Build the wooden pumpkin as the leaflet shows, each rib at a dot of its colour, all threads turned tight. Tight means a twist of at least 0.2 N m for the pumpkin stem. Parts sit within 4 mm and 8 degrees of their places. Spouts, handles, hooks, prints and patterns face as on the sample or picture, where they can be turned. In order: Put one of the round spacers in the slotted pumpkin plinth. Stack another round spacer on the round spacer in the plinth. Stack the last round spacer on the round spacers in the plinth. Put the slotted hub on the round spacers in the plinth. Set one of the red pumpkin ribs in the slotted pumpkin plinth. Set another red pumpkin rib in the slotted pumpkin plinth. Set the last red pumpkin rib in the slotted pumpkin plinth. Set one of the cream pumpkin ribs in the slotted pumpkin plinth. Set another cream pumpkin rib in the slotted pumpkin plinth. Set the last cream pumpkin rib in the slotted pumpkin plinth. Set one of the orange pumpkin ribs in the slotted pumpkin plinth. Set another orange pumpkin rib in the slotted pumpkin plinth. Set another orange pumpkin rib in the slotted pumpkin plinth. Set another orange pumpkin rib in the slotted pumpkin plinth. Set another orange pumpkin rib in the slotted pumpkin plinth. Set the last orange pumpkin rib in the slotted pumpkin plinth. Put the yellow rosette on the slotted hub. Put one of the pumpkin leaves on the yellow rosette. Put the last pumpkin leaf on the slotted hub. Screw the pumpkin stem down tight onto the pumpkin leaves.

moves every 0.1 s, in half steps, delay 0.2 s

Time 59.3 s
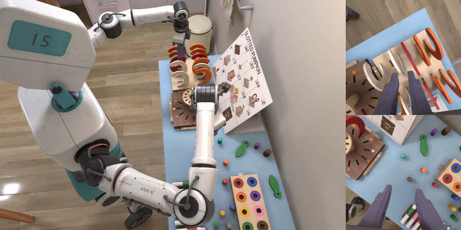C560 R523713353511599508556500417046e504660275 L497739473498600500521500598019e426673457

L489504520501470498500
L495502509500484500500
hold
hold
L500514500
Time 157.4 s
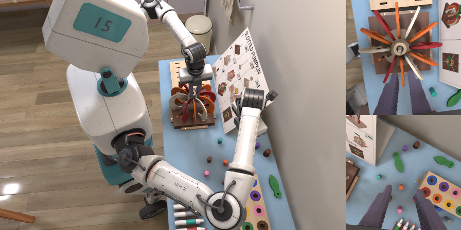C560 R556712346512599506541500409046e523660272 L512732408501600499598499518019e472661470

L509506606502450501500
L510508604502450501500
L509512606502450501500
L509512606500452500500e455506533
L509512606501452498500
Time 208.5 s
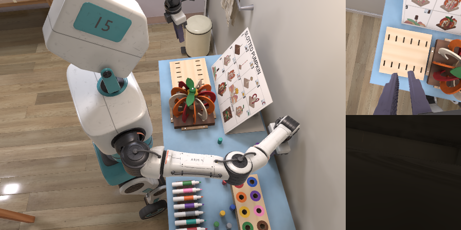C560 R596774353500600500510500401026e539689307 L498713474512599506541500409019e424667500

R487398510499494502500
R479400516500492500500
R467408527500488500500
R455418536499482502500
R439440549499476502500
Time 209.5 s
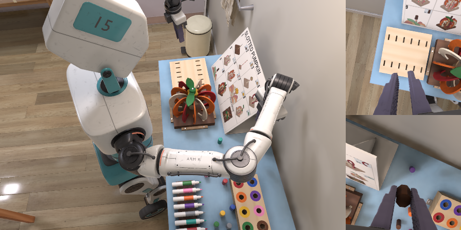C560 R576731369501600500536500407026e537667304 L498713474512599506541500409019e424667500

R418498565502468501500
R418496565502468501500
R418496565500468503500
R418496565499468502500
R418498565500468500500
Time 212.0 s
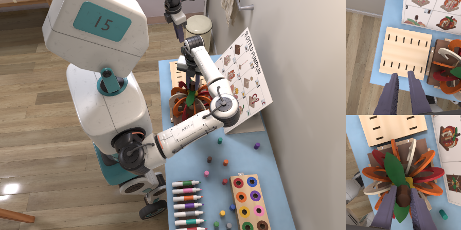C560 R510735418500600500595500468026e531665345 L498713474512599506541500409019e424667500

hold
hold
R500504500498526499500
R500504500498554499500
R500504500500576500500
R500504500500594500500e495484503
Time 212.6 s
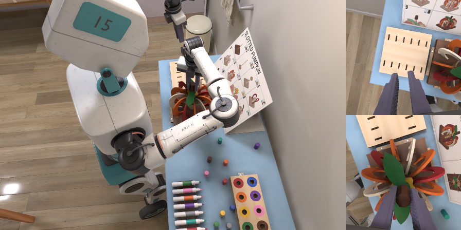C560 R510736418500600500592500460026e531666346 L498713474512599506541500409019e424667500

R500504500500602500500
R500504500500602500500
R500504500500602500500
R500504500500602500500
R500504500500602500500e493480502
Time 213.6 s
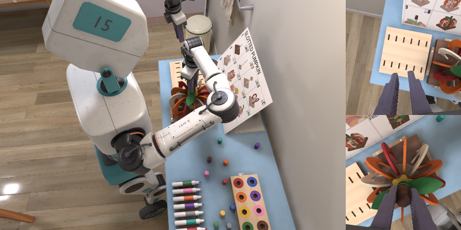C560 R510736418500600500439500421026e529658346 L498712474512599506541500409019e424667500

R500504500500602500500
R500504500500602500500
R500504500500602500500
R500504500500602500500
R500504500500602500500e485474503
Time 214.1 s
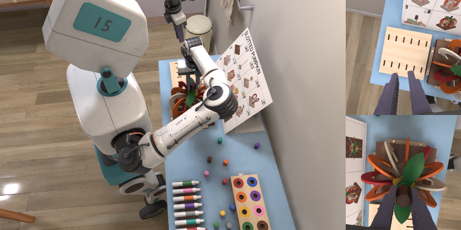C560 R510736418500600500400500506026e526652346 L498713474512599506541500409019e424667500

R500504500500602500500
R500504500500604500500
R500504500500604500500
R500504500500602500500
R500504500500602500500
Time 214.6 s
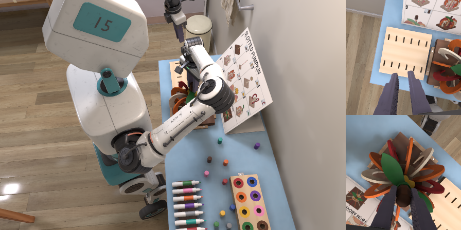C560 R510736418500600500449500586026e522645347 L498712474512599506541500409019e424667500

R500504500500602500500e472468508
R500504500500602500500
R500504500500602500500
R500504500500600500500
R500504500500586500500
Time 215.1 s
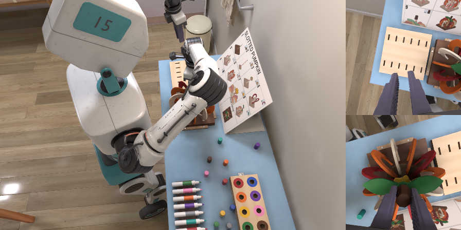C560 R510736418500600500542500591026e515638349 L498712474512599506541500409019e424667500

R500504500500566500500
R500504500500536500500
R500504500500512500500
hold
hold
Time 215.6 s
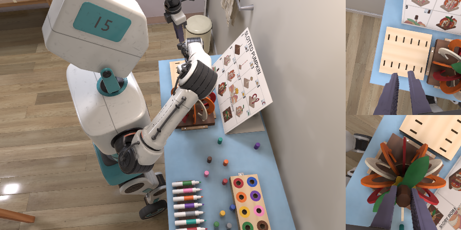C560 R510736418500600500590500544026e510633352 L498713474512599506541500409019e424667500

R500502500500500500512
R500500500
hold
hold
hold
hold
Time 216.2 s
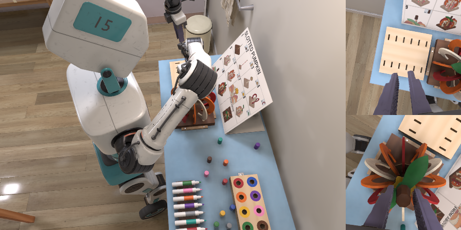C560 R510736418500600500590500543038e510633352 L498713474512599506541500409019e424667500

hold
R500500500500474500500
R500500500500446500500
R500500500500424500500
R502500501500408500500
R503500500500400500500
R500500500500400500500
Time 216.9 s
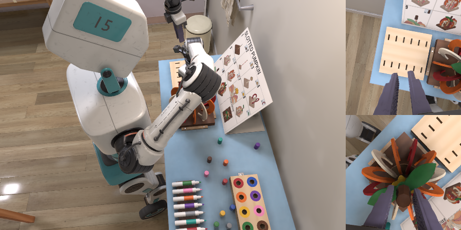C560 R510736418500600500569500573038e513636350 L498713474512599506541500409019e424667500

R500500500500400500500
R500500500500400500500
R500500500500400500500
R500500500500400500500
R500500500500400500500
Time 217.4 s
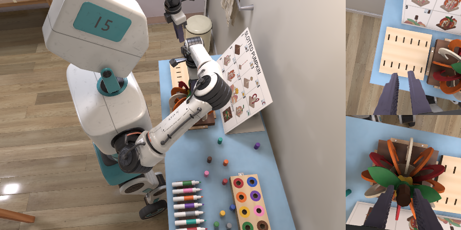C560 R510736418500600500480500598038e520643348 L498713474512599506541500409019e424667500

R500502500502400501500e514520496
R500502500502400501500
R500500500500400500500
R498500499500400500500
R500500500500400500500
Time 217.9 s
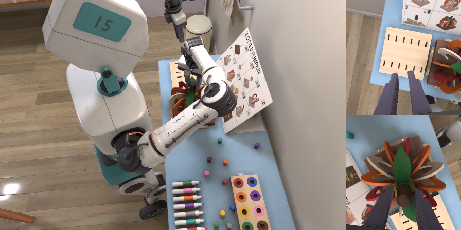C560 R511736418500600500405500530038e526651346 L498712474512599506541500409019e424667500

R500500500500400500500
R500500500500400500500
R500500500500400500500
R500500500500398500500e504512501
R500500500500398500500
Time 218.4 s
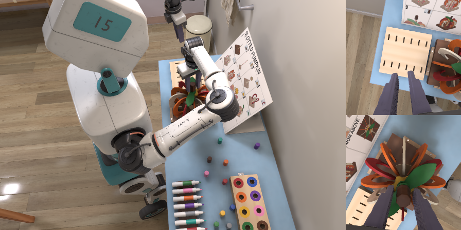C560 R510736418500600500415500447038e528656346 L498713474512599506541500409019e424667500

R500500500500400500500
R500500500500400500500
R500500500500402500500
R500502500500418500500
R500502500500436500500
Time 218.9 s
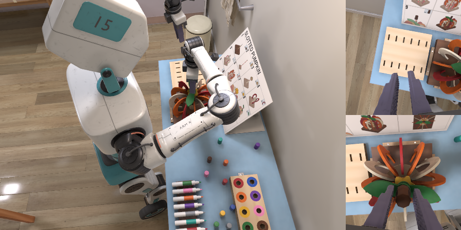C560 R511736418500600500506500400038e530662345 L498713474512599506541500409019e424667500

R500500500500464500500
hold
R500500500
hold
hold
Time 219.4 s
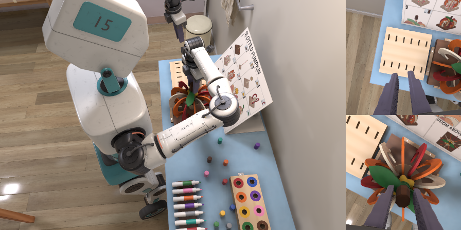C560 R511736418500600500543500410038e531664345 L498713474512599506541500409019e424667500

hold
R500500500500500500462
hold
hold
hold
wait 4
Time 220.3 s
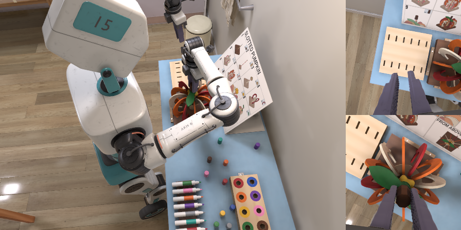C560 R511736418500600500543500410027e531664345 L498713474512599506541500409019e424667500

R500500500500526500500
R500500500500554500500e495486503
R500500500500576500500
R500500500500592500500
R500500500500598500500
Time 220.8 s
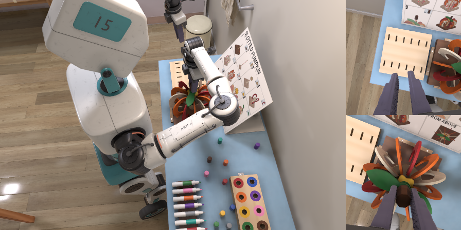C560 R511736418500600500524500403027e530662345 L498713474512599506541500409019e424667500

R500500500500600500500
R500500500500600500500
R500500500500600500500e490476502
R500500500500600500500
R500500500500600500500
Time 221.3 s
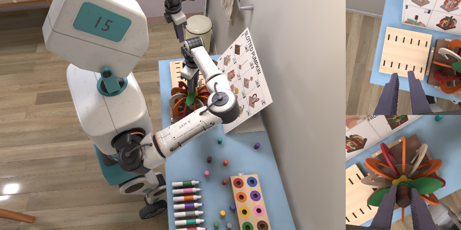C560 R511736418500600500437500422027e529658345 L498712474512599506541500409019e424667500

R500500500500600500500
R500500500500600500500
R500500500500600500500
R499500502500600500500e486474504
R499500502500600500500
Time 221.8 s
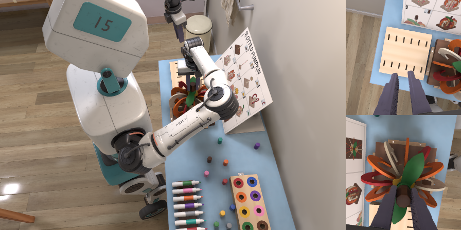C560 R510736418500600500400500507027e526653346 L498713474512599506541500409019e424667500

R499500502500600500500
R500500500500600500500
R500500500500600500500e481472505
R500500500500600500500
R500500500500600500500
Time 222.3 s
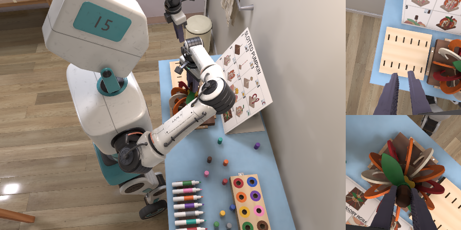C560 R510736418500600500448500586027e523646347 L498713474512599506541500409019e424667500

R500500500500600500500
R500500500500600500500
R500500500500600500500
R500500500500598500500
R500500500500584500500
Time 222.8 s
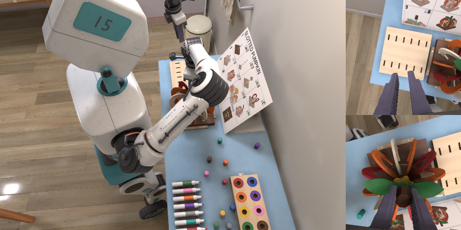C560 R510736418500600500541500591027e517639349 L498713474512599506541500409019e424667500

R500500500500564500500
R500500500500534500500
R500500500500510500500
hold
hold
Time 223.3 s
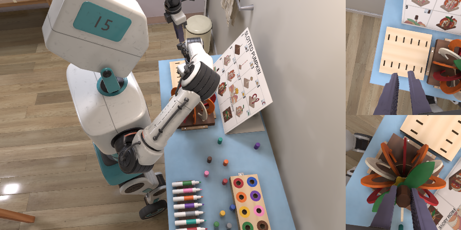C560 R510736418500600500589500545027e511634351 L498713474512599506541500409019e424667500

R500500500500500500523
hold
hold
hold
hold
hold
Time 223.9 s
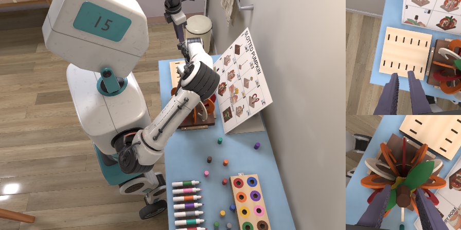C560 R510736418500600500589500545050e511634351 L498713474512599506541500409019e424667500

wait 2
R500500500500474500500
R500500500500444500500
R500500500500420500500
R500500500500404500500
R500500500500396500500
R500500500500396500500
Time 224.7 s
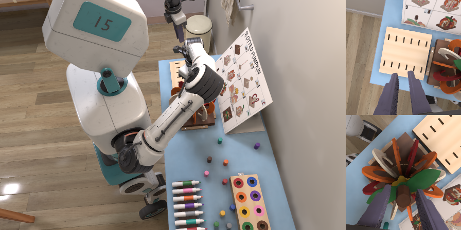C560 R510736418500600500566500575050e515637350 L498713474512599506541500409019e424667500

R502500501500396500500e519522492
R502500501500396500500
R500500500500396500500
R500500500502396501500
R500500500502396501500
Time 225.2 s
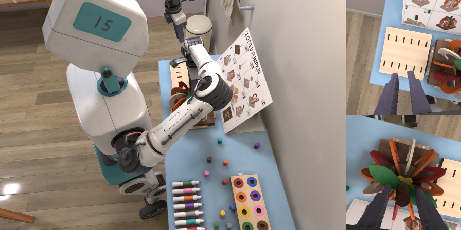C560 R510736418500600500473500596050e521644348 L498713474512599506541500409019e424667500

R500500500500396500500
R500500500500396500500
R500502500500398500500e510518498
R500502500500412500500
R500500500500434500500
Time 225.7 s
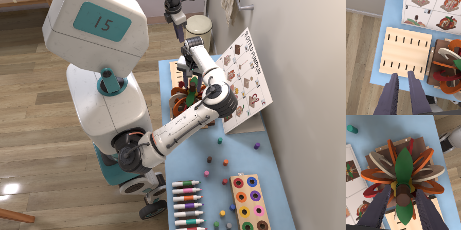C560 R510736418500600500404500529050e526652346 L498713474512599506541500409019e424667500

R500504500500464500500
R500512500500488500500
R498516499
R498518499500500500500
R500512500500492500500
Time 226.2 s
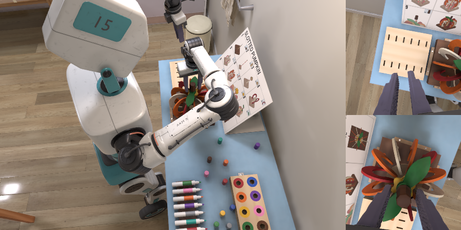C560 R510737418500600500402500478050e527655346 L498713474512599506541500409019e424667500

R500504500500484500500
R500500500500478500500
R500500500500472500500
R500500500500468500500
R500500500500468500500
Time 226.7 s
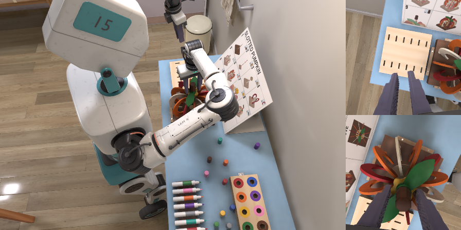C560 R510740418500600500406500467050e528657347 L498713474512599506541500409019e424667500

R500500500500470500500
R500500500500470500500
R500500500500470500500
R500500500500470500500
R500500500500474500500
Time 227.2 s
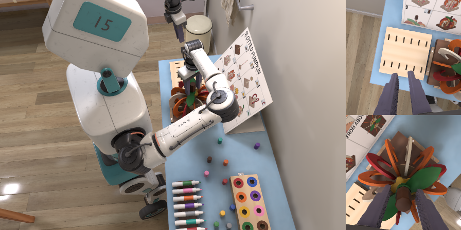C560 R510740418500600500420500441050e529659347 L498713474512599506541500409019e424667500

R500500500500480500500
R500500500500490500500
R500498500
R500492500500502500500
R500486500500504500500
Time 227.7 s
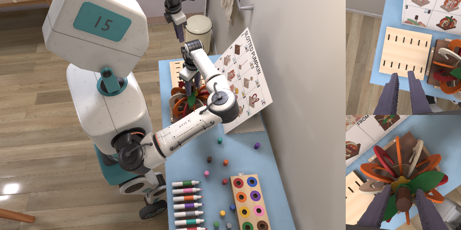C560 R510740418500600500434500425050e529660346 L498713474512599506541500409019e424667500

R500484500
R500484500500496500500
R500490500500476500500
R500498500500450500500
R500502500500426500500e503508500
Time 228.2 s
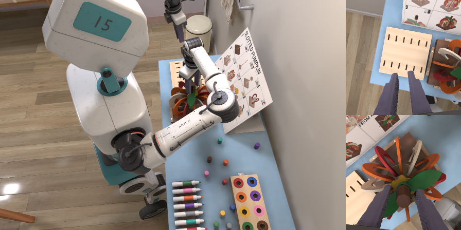C560 R510736418500600500434500425050e529658346 L498713474512599506541500409019e424667500

R500500500500410500500
R500500500500404500500
R500500500500404500500
R500500500500418500500
R500500500500438500500
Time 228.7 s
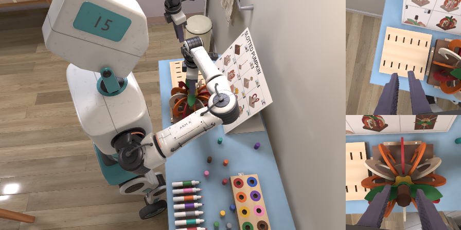C560 R510736418500600500499500400050e530661346 L498713474512599506541500409019e424667500

R500500500500466500500
hold
R500500500500498500500
hold
hold
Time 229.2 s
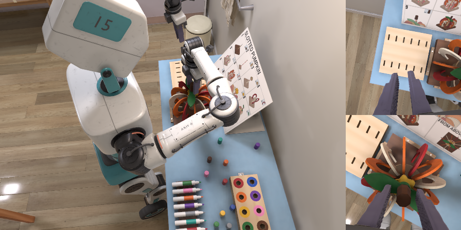C560 R510736418500600500545500411050e531664345 L498713474512599506541500409019e424667500

R500500500498502499460
R500500500498500499460
R500500500500500500460
hold
R500500500500500500460
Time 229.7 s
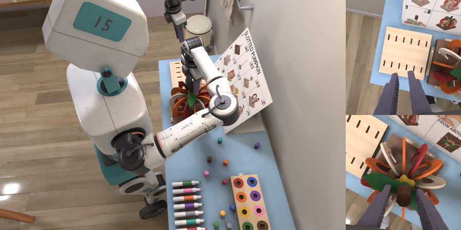C560 R510736418500600500545499411050e530664346 L498713474512599506541500409019e424667500

hold
hold
hold
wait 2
R500500500500524500500
R500500500500550500500
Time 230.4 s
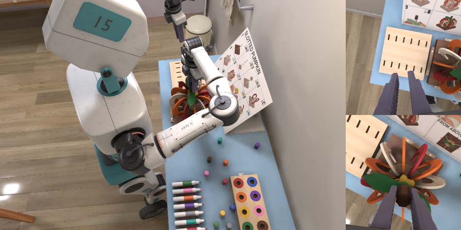C560 R510736418500600500545500411026e530664346 L498713474512599506541500409019e424667500

R500500500500570500500e496484499
R500500500500586500500
R500500500500592500500
R499500502500592500500
R499500502500592500500
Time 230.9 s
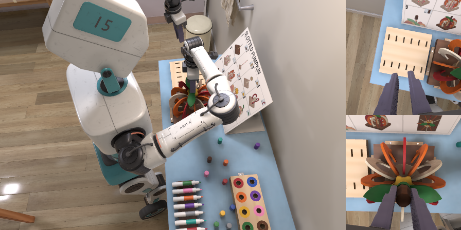C560 R510736418500600500487500401026e530661346 L498713474512599506541500409019e424667500

R499500502500588500500
R500500500500568500500e493480499
R500500500500544500500
R499500502500532500500
R499500502500530500500
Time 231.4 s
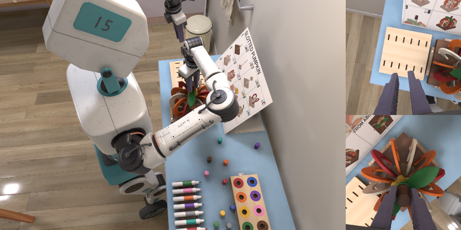C560 R510736418500600500423500437026e528657346 L498713474512599506541500409019e424667500

R499500502500530500500
R500500500500534500500
R500500500500556500500
R499500502500580500500
R499500502500592500500
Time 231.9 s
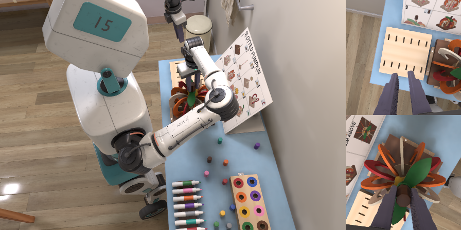C560 R510736418500600500404500473026e527655346 L498713474512599506541500409019e424667500

R499500502500588500500
R499500502500566500500
R500500500500544500500
R500500500500532500500
R500500500500530500500
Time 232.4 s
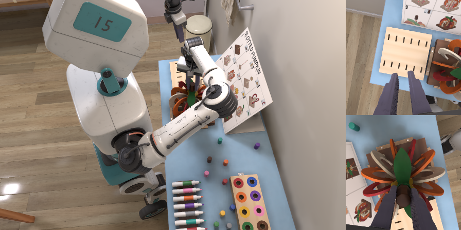C560 R510736418500600500407500538026e526651346 L498713474512599506541500409019e424667500

R500500500500530500500
R500500500500530500500
R500500500500530500500
R500500500500530500500e492486504
R500500500500530500500
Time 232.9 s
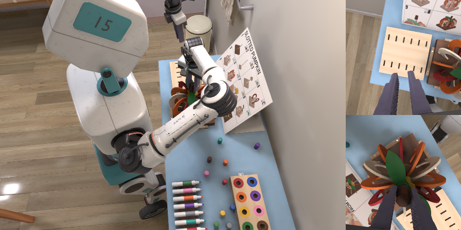C560 R510736418500600500422500563026e525649347 L498713474512599506541500409019e424667500

R500500500500532500500
R500500500500532500500
R500500500500534500500
R500500500500556500500
R500500500500576500500
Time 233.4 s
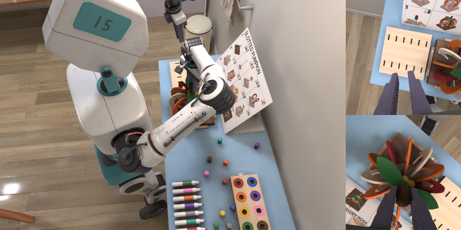C560 R510736418500600500445500584026e523647347 L498713474512599506541500409019e424667500

R502500501500564500500
R502500501500542500500
R502500501500532500500
R502500501500530500500
R500500500500530500500
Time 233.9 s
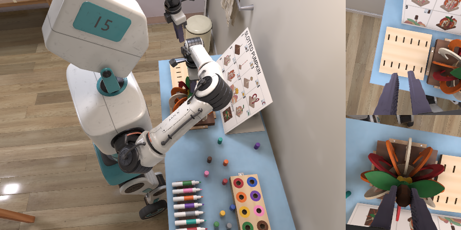C560 R510736418500600500494500600026e520643348 L498713474512599506541500409019e424667500

R502500501500536500500
R502500501500558500500
R502500501500576500500
R502500501500564500500
R502500501500542500500
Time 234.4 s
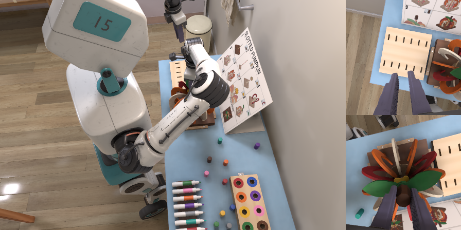C560 R510736418500600500537500593026e518640348 L498712474512599506541500409019e424667500

R502500501500532500500
R502500501500530500500
R502500501500530500500
R502500501500532500500
R500500500500540500500
